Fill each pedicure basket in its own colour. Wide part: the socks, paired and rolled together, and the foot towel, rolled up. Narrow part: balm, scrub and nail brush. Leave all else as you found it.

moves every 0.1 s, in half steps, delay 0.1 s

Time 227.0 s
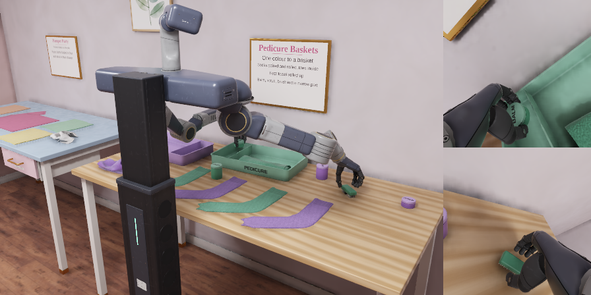C519 R628676641500600500598500521047t515516624i521578625m504579625r488579622l472581609e576607561 L521667758503600504444505418045t515483624i521425625m504423625r487430621l473428609e454623675

R497510499 L497526499
R497510499 L497526499
R497508499 L497526499
R497508499 L497522499
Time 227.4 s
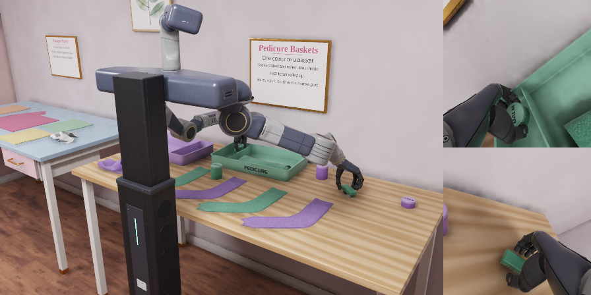C519 R628678641500600500598500521047t515516624i521578625m504579625r488579622l472581609e575609562 L521674759503600504444505418045t515483624i521425625m504423625r487430621l473428609e454623675

R496506499 L497520497
R496504499 L497514497
R497502499 L495510497
hold
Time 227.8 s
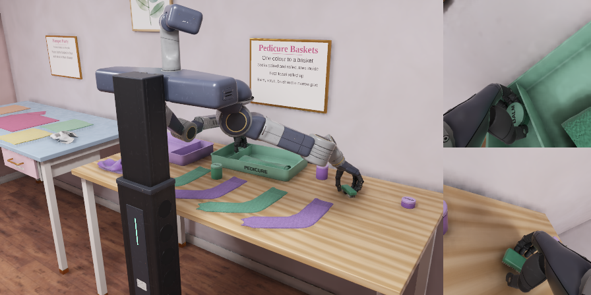C519 R628680641500600500598500520047t515516624i521578625m504579625r488579622l472581609e575609562 L521678759503600504444505418045t515483624i521425625m504423625r487430621l473428609e455623675

hold
L497498499
hold
hold
hold
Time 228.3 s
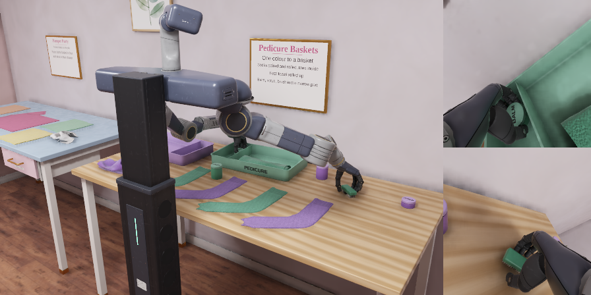C519 R628680641500600500598500521047t515516624i521578625m504579625r488579622l472581609e575610562 L521679759503600504444505418045t515483624i521425625m504423625r487430621l473428609e455623675

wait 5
L497502497
L497506497499498498500
L497508497
L497506499
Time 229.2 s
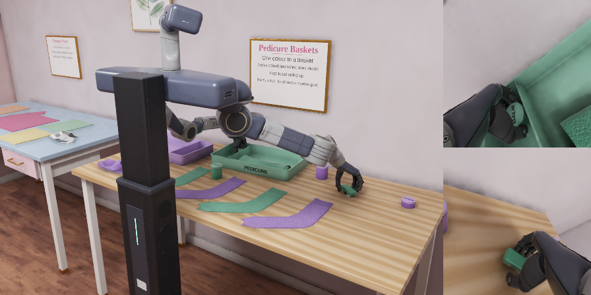C519 R628680641500600500598500521047t515516624i521578625m504579625r488579622l472581609e575610562 L521680759503600504444505417045t515483624i521425625m504423625r487430621l473428609e455623675

L497506499
L497506499
L497498497i499511498m501508498r501502500
hold
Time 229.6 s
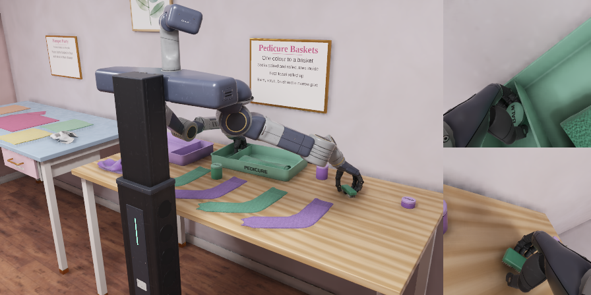C519 R628680640500600500598500521047t515516624i521578625m504579625r488579622l472581609e575610562 L521681759504600504444506417044t515483624i521425625m504423625r487430621l473428609e455622675

hold
hold
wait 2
Rt500501500i500499500m500499500r500499500l501498500 Lt501481497m500508498r500501500
Rt500509500i500491500m500491500r500490500l501489500 Lt500491499i499505499m500504499r500501500
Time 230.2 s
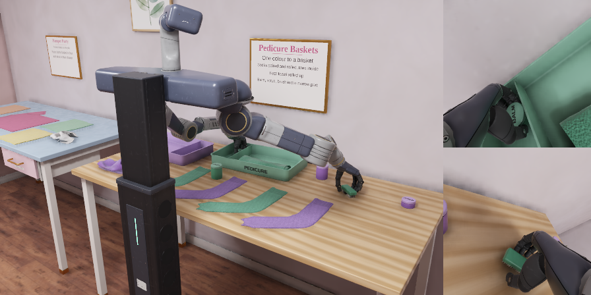C519 R628680641500600500598500521047t515516624i521578625m504579625r488579622l472581609e575610562 L521681759503600504444505417044t515483624i521425625m504423625r488430622l473428609e455622675

Rt500512500i500488500m500488500r500488500l500487500 Lt500501500i500499500m500499500r500499500
Ri500488500m500488500r500487500l500487500 Lt500501500i500498500m500498500r500498500l500498500
Rt500509500i500495500m500495500r500494500l500495500 Lt500503500i500497500m500497500r500497500l500496500
Rt500502499m500500499r500499499l500497500 Lt500503500i500496500m500496500r500496500l500495500
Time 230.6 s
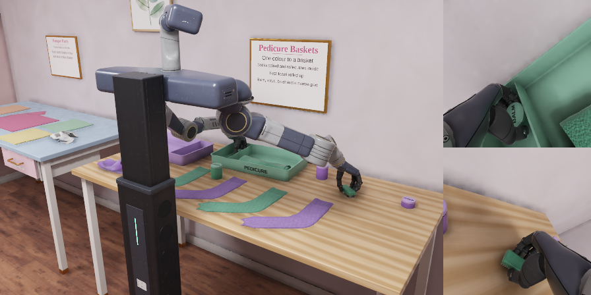C519 R628680641500600500598500521029t515524625i521567626m504568626r488568622l472567609e575610562 L521681759503600504444505417048t515485624i521423625m504421625r488429622l473427609e455622675

Rt501511497i500496498m500499499r500498499 L496498499500500500500t500505500i500494500m500495500r500490500l500490500
Rt501518495i500491497m500497498r500497499 Lm500497500r500489500l501492500
Rt501519495i500490497m500496499r500498499
Rt501519495i500489497m500494499r500497499l500498500 Ll500496500
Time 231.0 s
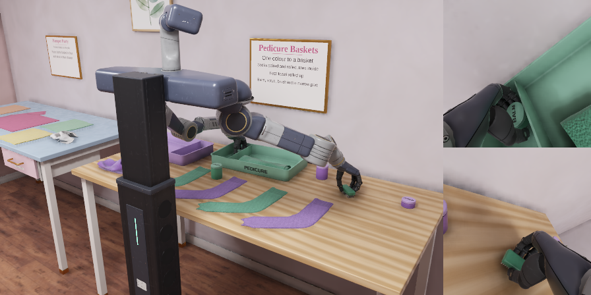C519 R628680641500600500598500521027t516525624i521568625m504568625r487567622l472566609e575610562 L521681759503600504444505417058t515490624i521417625m504416625r488419622l473417609e455622675

Ri499488497
Rr500498500 L497498497
Rt500519495
Lt500499500
Rm501495498r501497499
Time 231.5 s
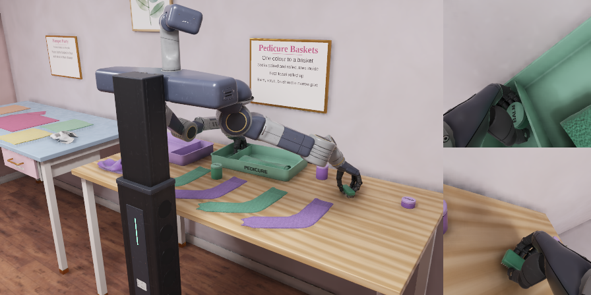C519 R628680641500600500598500521027t516526624i520567625m503567625r487567622l472564609e575610562 L521681759503600504444505417059t515490624i521417625m504416625r488417622l473414610e455622675

hold
hold
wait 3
R497472499 L497470497
R497448499 L497442497
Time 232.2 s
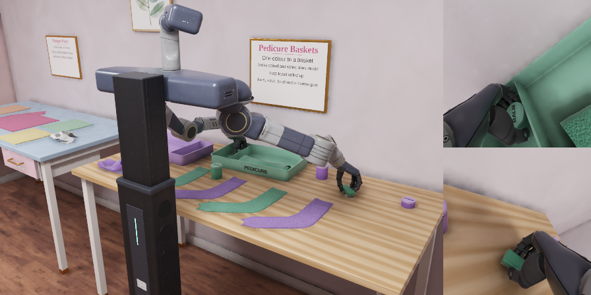C519 R628680641500600500598500521027t516525624i520567625m504567625r488567622l472564609e575610562 L521681759503600504444505417058t515489624i521417625m504416625r488417622l473414610e455622675

R497438499 L497432497
R497440499 L497434497
R497440499e511468496 L497434499
R497444499 L497438499
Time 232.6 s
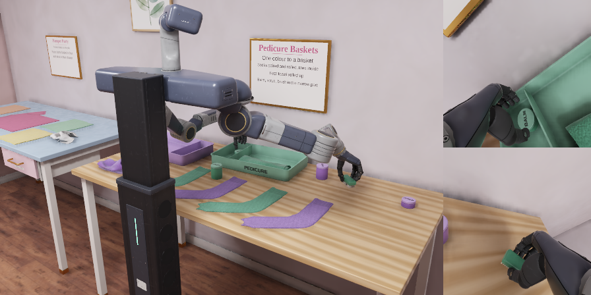C519 R628667641500600500598500521027t516525624i520567625m504567625r488567622l472564609e577605560 L520666759503600504445505417058t515489624i521417625m504416625r488417622l473414610e454623675

R497464499 L497462499
Rt499519494i500489497r500498500 L497486499
hold
hold
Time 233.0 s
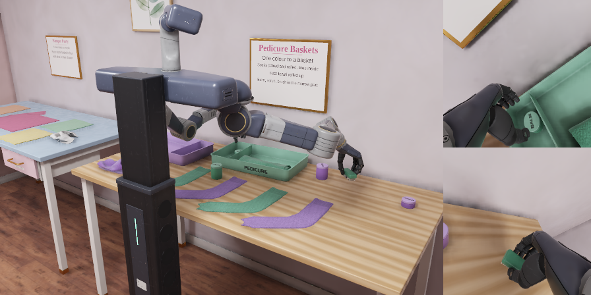C519 R628661640500600500598500520027t515525624i521567625m504567625r488567622l472564609e578601559 L520660759503600504444505417058t515489624i521417625m504416625r488417622l473414610e454622676

hold
R482492510500494500500 L491496480501502502500t500504500i500496500m500496500r500496500l500496499
R464486520500488500500 L483492461t500508500i500492500m500492500r500492500
R445478532500482500500r500496499 L473490441498502501500r500492500
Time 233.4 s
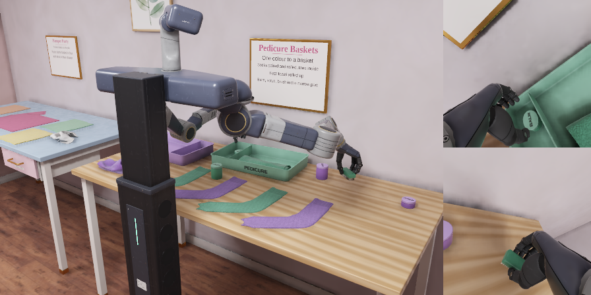C519 R626661642500600500597500523027t515526624i521567625m504568625r488568622l472564609e578601559 L520660756502600504444505418061t515491624i521415625m504415625r488415622l472412609e454623675

R433472540500478500500e502490514 L466488427l500498500
R427470546500476500500e504486518 L462488420498502501500
R425472547500476500500e502488520 L463488417497502503500l500498500
R425474547501476502500e501492523 L464488419l500498499
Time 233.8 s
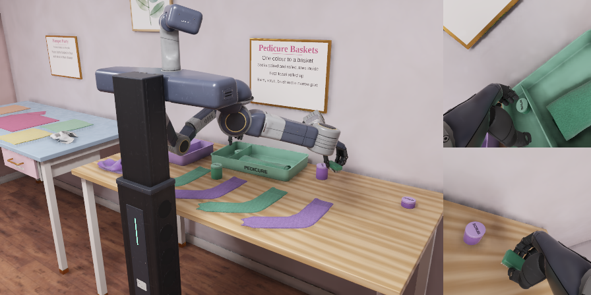C519 R611655651500600500592500539027t515526624i521567625m504568625r487567622l472564609e579599560 L513657740502600504443505418074t515497624i521409625m504409625r488408622l472409609e447635666

R427474546501476502500e500492527 L466488419497502503500
R424480545500476500500e500492532 L466488419497504503500
R422486546500476500500e498496532 L466488419
R422494546500476500500e495500537 L463490417496502501500
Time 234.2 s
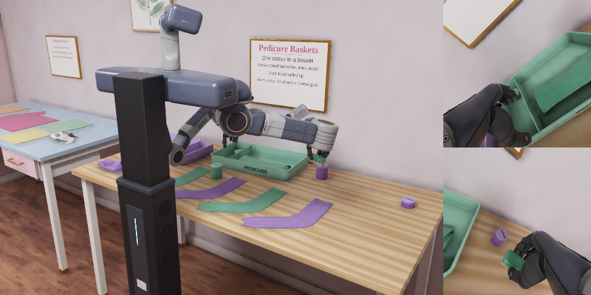C519 R597651660500600500585500553027t515526624i521567625m504568625r487567622l472564609e579598566 L507655725501600503441503419074t515498624i521409625m504409625r488408622l473410609e442644657

R422500546500476500500e494500540 L463492417494502502500
R422504546500476500500e492502540 L462498420497502503500
R422504546502478499500e489506543 L460506420499502503500
R422502546502478499500e487504546 L460510420
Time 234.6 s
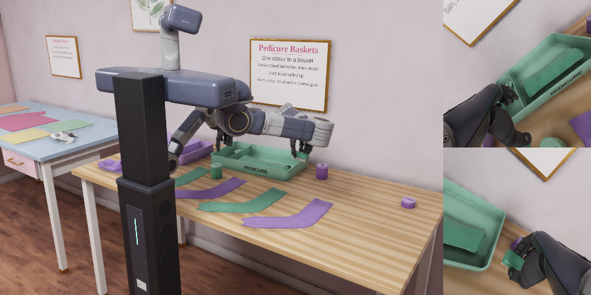C519 R579651671500600500572500569027t515526624i521567625m504568625r487567622l472564609e577597574 L498653705500600501440501420074t515498624i521409625m504409625r488408622l473410609e436649646

R422502544500478500500e485504547 L461514424498502501500
R431502539500480500500e486502542 L469526441
R443502533501484502500e486502536 L477538459
R457502524501488502500e488502529 L489538478
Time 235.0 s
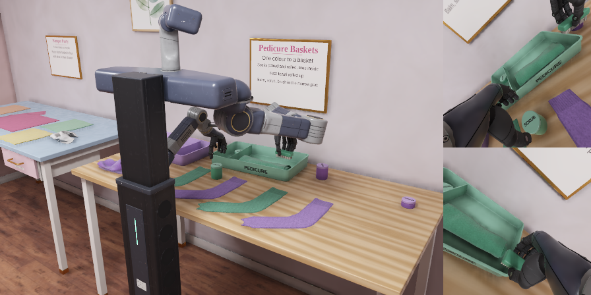C519 R563652680500600500561500580027t515526624i521567625m504568625r487567622l472564609e575598583 L491658691500600501440501420074t515498624i521409625m504409625r488408622l473410609e428654633

R469502516500490500500 L496530493
R483500507 L499518498
hold
hold
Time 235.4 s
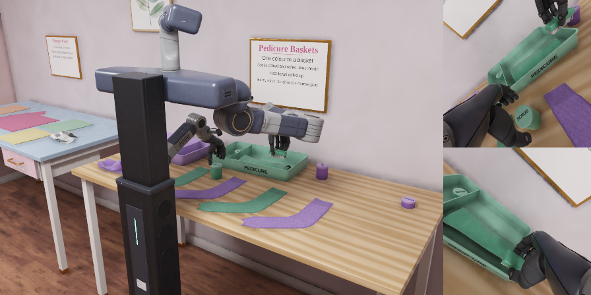C519 R557652684500600500556500583027t515526624i521567625m504568625r487567622l472564609e573598588 L490664689500600500439500420074t515498624i521409625m504409625r488408622l473410609e424655627

hold
hold
hold
R499500498
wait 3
L498518501
L500538500
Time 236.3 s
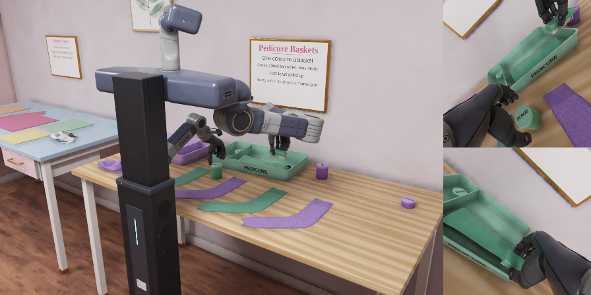C519 R558652684500600500556500583027t515526624i521567625m504568625r487567622l472564609e573598588 L490664689500600500439500420074t515498624i521409625m504409625r488408622l473410609e424655627

L500544500
L500540500
L498526501
hold
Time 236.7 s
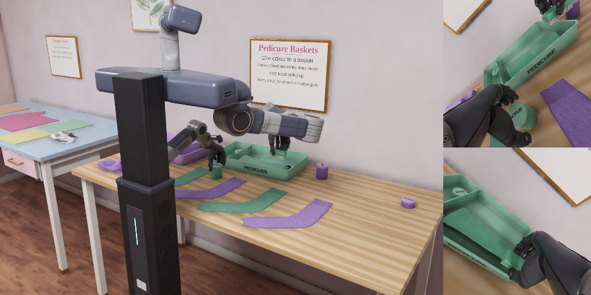C519 R558652684500600500556500583027t515526624i521567625m504568625r487567622l472564609e573598588 L490672689500600500439500420074t515498624i521409625m504409625r488408622l473410609e421655623

hold
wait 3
L500498500
hold
hold
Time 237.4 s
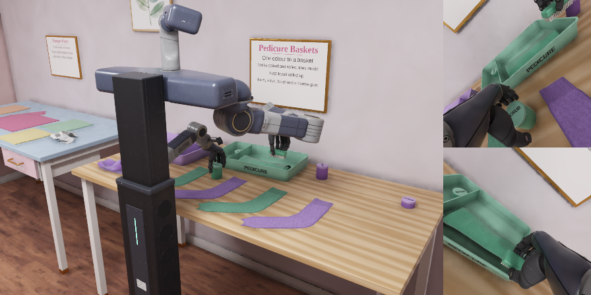C519 R558652684500600500556500583027t515526624i521567625m504568625r487567622l472564609e573598588 L490673690500600500439500420074t515498624i521409625m504409625r488408622l473410609e421655622

hold
Lt500491500i500509500m500508500r500508500l499507500
Lt500487500i500513500m500512500r500511500l499511500
Lt500488500i500513500m500512500r500511500
Lt500489500i500512500m500512500r500512500l500508500
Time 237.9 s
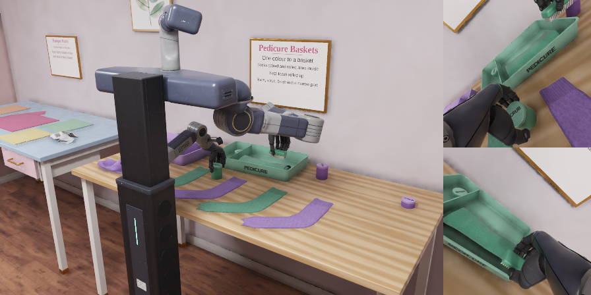C519 R558652684500600500556500583027t515526624i521567625m504568625r487567622l472564609e573598588 L490673690500600500439500420056t515489624i521418625m504417625r488416622l472419609e421655622

Lt500501500i500501500m500499500r500506500l500501500
Lt500492499i500503499m500501499r500504500l500501500
Lt501483498i499506499m500502499
Lt501480497i499509499m500505499
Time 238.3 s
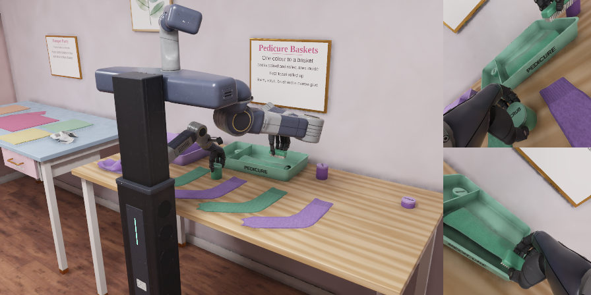C519 R558652684500600500556500583027t515526624i521567625m504568625r487567622l472564609e573598588 L490673690500600500439500420049t515485624i521422625m504420625r488424622l472423609e421655622

Lt501480497i499512499m500508499r500502500l500501500
Li500513498r500504500l500503500
Rt499518495m500495498r501495498 Lm500509498l500504500
Lt501481496
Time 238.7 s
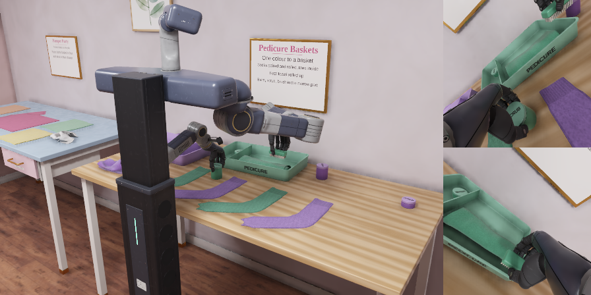C519 R558652684500600500556500583027t515526624i521567625m504568625r487567622l472564609e573598588 L490673690500600500439500420047t515483624i521422625m504421625r488427622l472425609e421655622

hold
Rr500497499
hold
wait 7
L499486498
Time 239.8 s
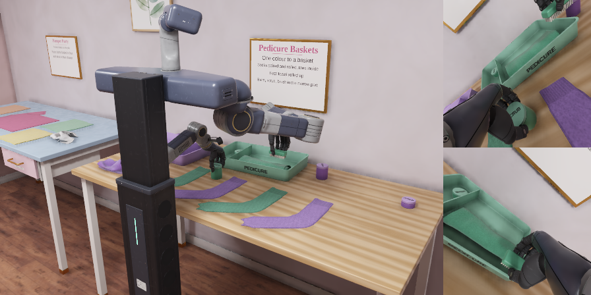C519 R558652684500600500556500583027t515525624i521567625m504568625r488567622l472564609e573598588 L490673690500600500439500420047t515484624i521423625m503421625r488428622l472427609e421655622

L499472498
L498456501
L496446501
L490444507
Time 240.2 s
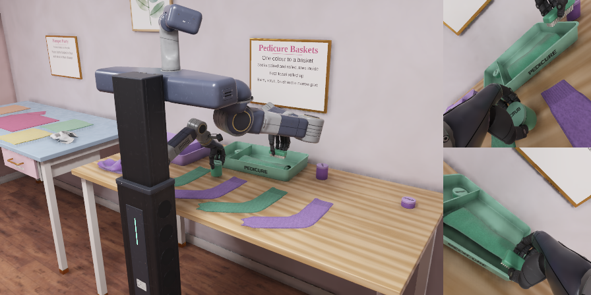C519 R558652684500600500556500583027t515525624i521567625m504568625r488567622l472564609e573598588 L490670690500600500439500420047t515484624i521423625m503421625r488428622l472427609e423655625

L483446514500502500500
L475452521
L470458524
L470466524
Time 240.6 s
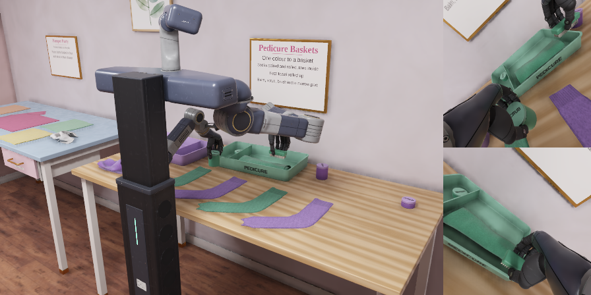C519 R558652684500600500556500583027t515525624i521567625m504568625r488567622l472564609e573598588 L487657693500600500439500421047t515484624i521423625m503421625r488428622l472427609e426654631

L473472521
L480478515
L487484511
L493490504
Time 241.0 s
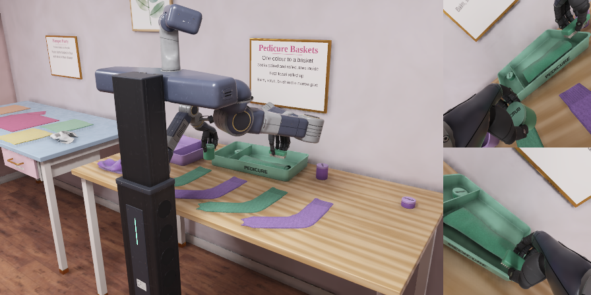C519 R558652684500600500556500583027t515525624i521567625m504568625r488567622l472564609e573598588 L482651698500600500439500421047t515484624i521423625m503421625r488428622l472427609e428653636

hold
hold
hold
B500503500
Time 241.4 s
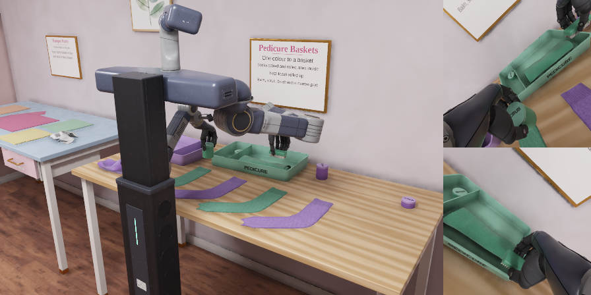C519 R558652684500600500556500583027t515525624i521567625m504568625r488567622l472564609e573598588 L481650698500600500439500421047t515484624i521423625m503421625r488428622l472427609e429653637

B500513500
L496500499 B500527500
B500540500
B500550500
